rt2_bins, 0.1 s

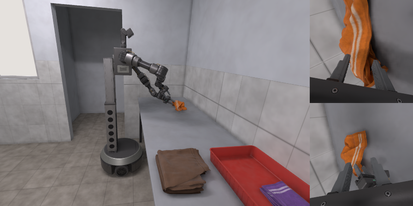R 553 -132 199, 62 16 -77, -74 -20 -64, 40. L 675 29 64, 90 -9 -42, -30 58 -76, 46. Base. Camera 92 -1753 638, 18 94 -30, 98 -17 4

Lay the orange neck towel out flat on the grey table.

0 128 128 128 128 128 128 163 129 127 128 128 128 128 148 128 128 128
